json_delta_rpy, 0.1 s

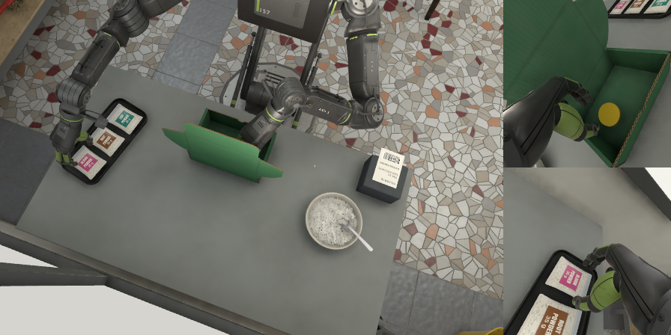R 691 -430 68, 0 1 -100, 96 -27 0, 61, tips 15 9 124, 24 85 126, 6 85 125, -9 40 66, -21 39 60. L 492 54 121, 1 0 -100, -84 54 -1, 39, tips 15 -20 124, 24 -74 126, 6 -73 126, -10 -41 66, -21 -39 60. Base. Camera 893 154 1134, -30 -7 -95, -34 94 4

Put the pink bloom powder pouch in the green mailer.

{"right": {"grip": 0.64}, "left": {"position": {"x": -1.9, "y": 3.2, "z": 0.4}, "rotation": {"roll": 0.1, "pitch": 0.0, "yaw": -3.9}, "grip": 0.37, "thumb": {"thumb_x": 0.0, "thumb_y": -1.2, "thumb_z": 0.0}, "index": {"index_x": 0.0, "index_y": 1.6, "index_z": -0.5}}}
